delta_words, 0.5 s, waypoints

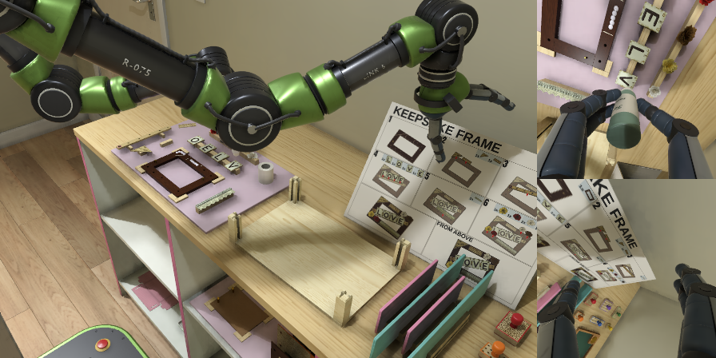R 383 442 757, 69 71 16, 69 -71 16, 126, tips 0 -75 146, 12 74 147, -12 74 147. L -84 649 1056, 0 100 0, 52 0 86, 19, tips 0 20 144, 12 -15 146, -12 -16 146. Base. Camera 769, 0 60 80, 100 -1 0

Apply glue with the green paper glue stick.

R right 0 tipaway 0i500500500m500500500 L right 80 down 12 near 37 cw 2 close 15t500476489i500520491m500522490 B500500500
